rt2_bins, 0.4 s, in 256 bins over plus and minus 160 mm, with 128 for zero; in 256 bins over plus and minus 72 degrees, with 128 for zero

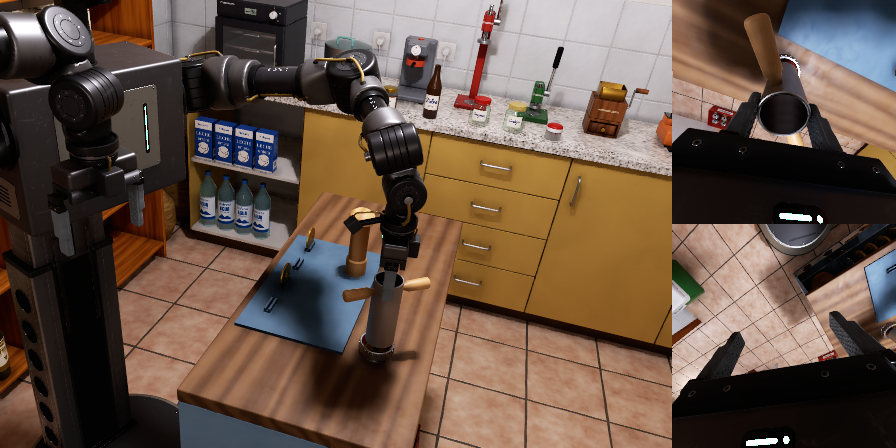R 346 -173 341, 0 0 -100, 0 100 0, 110. L 632 235 170, 0 0 -100, -48 88 0, 58. Camera 1050 -615 825, -47 73 -49, 80 59 9

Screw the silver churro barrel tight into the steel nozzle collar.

0 128 128 128 128 128 128 0 127 127 118 128 128 128 150
